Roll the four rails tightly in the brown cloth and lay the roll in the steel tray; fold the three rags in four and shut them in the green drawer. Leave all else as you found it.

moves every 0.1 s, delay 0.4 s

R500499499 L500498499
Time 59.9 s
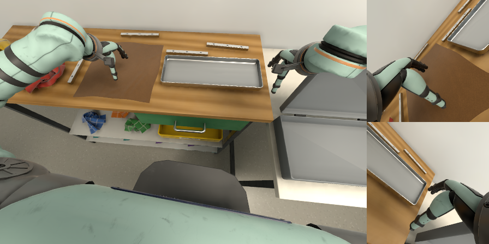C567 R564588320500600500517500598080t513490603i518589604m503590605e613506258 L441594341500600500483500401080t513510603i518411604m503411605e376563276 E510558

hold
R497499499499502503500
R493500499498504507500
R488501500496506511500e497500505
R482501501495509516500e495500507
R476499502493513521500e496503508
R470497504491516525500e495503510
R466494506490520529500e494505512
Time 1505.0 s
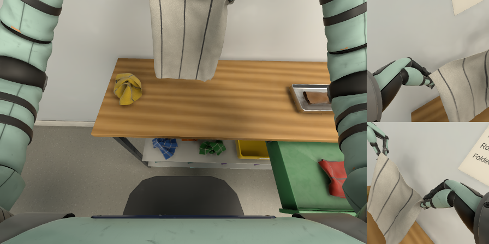C562 R531544366457590510470475592000t513536606i517543606m503538605e592559296 L475542367538591516497518402000t513464605i520457606m503463605e412553302 E500555

hold
hold
hold
hold
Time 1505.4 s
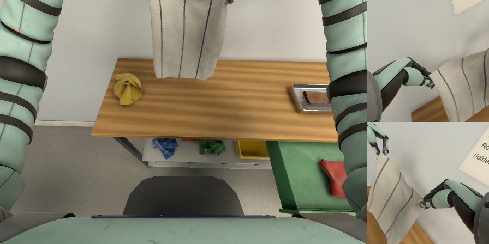C562 R531544366457590510470475592000t513536606i517543606m503538605e592559297 L475542367538591516497518402000t513464605i520457606m503463605e412553302 E500555

hold
hold
hold
hold
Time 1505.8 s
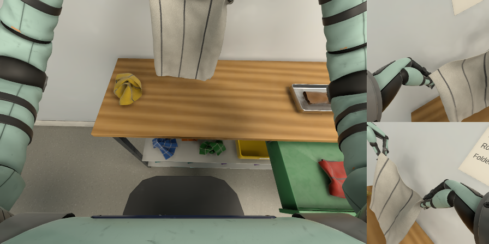C562 R531544366457590510470475592000t513536606i517543606m503538605e592559297 L475542367538591516497518402000t513464605i520457606m503463605e412553302 E500555

hold
hold
hold
hold
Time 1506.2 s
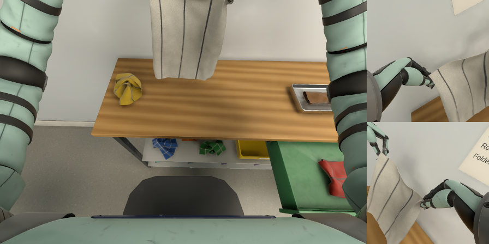C562 R531544366457590510470475592000t513536606i517543606m503538605e592559297 L475542367538591516497518402000t513464605i520457606m503463605e412553302 E500555

hold
hold
hold
hold
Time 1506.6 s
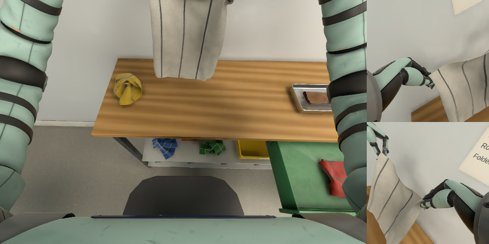C562 R531544366457590510470475592000t513536606i517543606m503538605e592559297 L475542367538591516497518402000t513464605i520457606m503463605e412553302 E500555

hold
hold
hold
hold
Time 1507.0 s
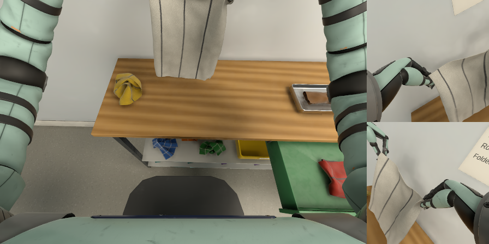C562 R531544366457590510470475592000t513536606i517543606m503538605e592559297 L475542367538591516497518402000t513464605i520457606m503463605e412553302 E500555

hold
hold
hold
hold
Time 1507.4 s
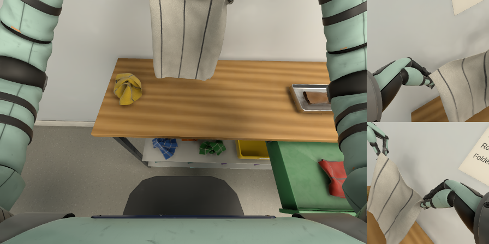C562 R531544366457590510470475592000t513536606i517543606m503538605e592559297 L475542367538591516497518402000t513464605i520457606m503463605e412553302 E500555

hold
hold
hold
hold
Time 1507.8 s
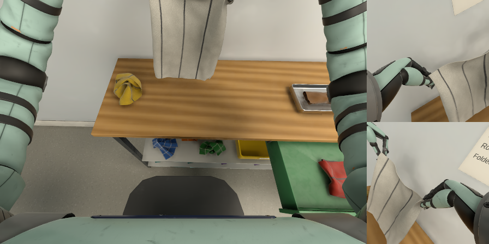C562 R531544366457590510470475592000t513536606i517543606m503538605e592559297 L475542367538591516497518402000t513464605i520457606m503463605e412553302 E500555

hold
hold
hold
hold
